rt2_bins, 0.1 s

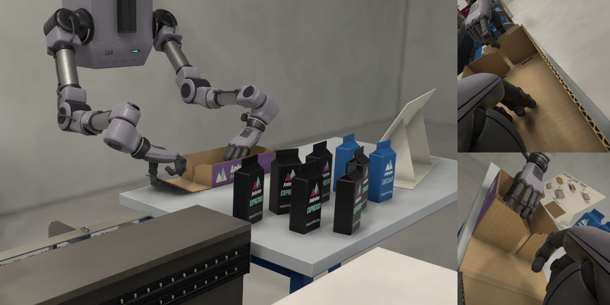R 598 -230 829, 13 29 -95, 36 87 32, 34, tips 15 13 111, 24 79 112, 5 44 75, -11 40 67, -27 37 59. L 595 64 816, -4 -3 -100, -1 100 -3, 96, tips 16 8 123, 26 -105 124, 5 -107 126, -16 -106 122, -40 -102 103. Base. Camera 1880 -1417 1354, -65 72 -24, 74 67 3

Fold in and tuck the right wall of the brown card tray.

0 128 131 136 141 123 126 166 128 128 128 128 128 128 128 128 128 128 128 128 128 128 128 128 128 128 128 128 128 1 128 128 128 128 128 128 128 128 128 128 128 128 128 128 128 128 128 128
